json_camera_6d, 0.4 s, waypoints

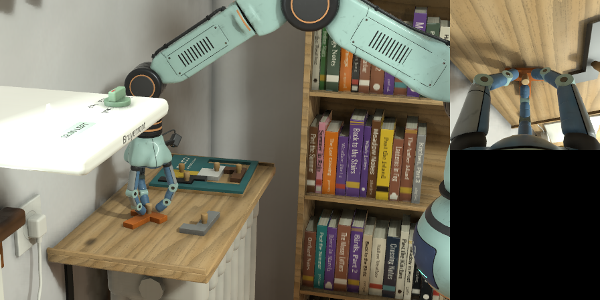R -155 111 1523, -1 95 30, 43 27 -86, 26, tips 0 -21 146, 18 10 146, -18 10 146. Camera 1443, 1 -95 -31
{"arm": {"position": [-0.155, 0.111, 1.523], "rotation": [0.901, -0.122, 0.417, 0.434, 0.275, -0.858], "gripper": 0.026, "thumb": [0.000, -0.021, 0.146], "index": [0.018, 0.010, 0.146], "middle": [-0.018, 0.010, 0.146]}}

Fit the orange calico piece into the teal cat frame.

{"arm": {"position": [-0.154, 0.110, 1.523], "rotation": [0.899, -0.127, 0.418, 0.437, 0.277, -0.856], "gripper": 0.014, "thumb": [0.000, -0.014, 0.144], "index": [0.010, 0.006, 0.143], "middle": [-0.010, 0.006, 0.143]}}
